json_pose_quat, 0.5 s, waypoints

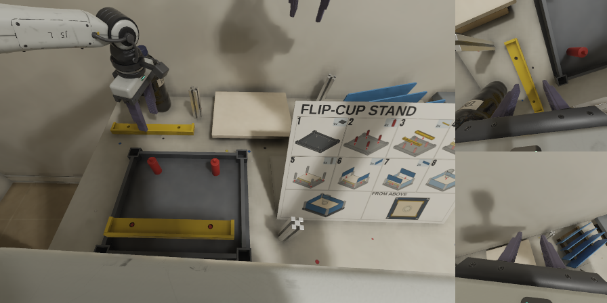R 683 -153 1122, 53 -21 -82, -38 -93 0, 50. L 556 267 875, 1 10 -100, -99 16 1, 62. Base. Head 3 56. Camera 141 4 1331, 56 3 -83, 5 -100 0
{"right": {"position": [0.683, -0.153, 1.122], "rotation": [0.056, 0.936, -0.183, 0.294], "gripper": 0.050}, "left": {"position": [0.556, 0.267, 0.875], "rotation": [0.034, -0.647, 0.761, 0.034], "gripper": 0.062}, "base": [0.000, 0.000, 0.000], "head": [0.052, 0.979]}

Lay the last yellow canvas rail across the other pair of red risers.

{"left": {"position": [0.571, 0.276, 0.871], "rotation": [0.034, -0.716, 0.696, 0.036]}, "head": [0.051, 0.978]}
